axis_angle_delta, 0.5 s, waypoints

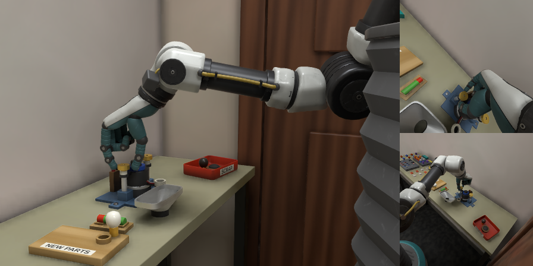R 490 -375 80, -1 -1 -100, 98 -19 0, 17, tips 15 25 124, 15 69 126, 7 44 71, -10 41 62, -22 40 57. Base. Camera 349 397 284, -1 -98 -18, -100 1 0

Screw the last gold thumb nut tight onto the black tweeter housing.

position: 0.1 0.0 0.1; rotation: 0.02 -0.01 1.00 31.4; thumb: 0.0 -0.1 0.0; index: 0.0 -0.1 0.0; middle: 0.0 0.0 0.4; ring: 0.0 0.0 0.3; little: 0.0 0.0 0.1
base: 0.0 0.0 0.0
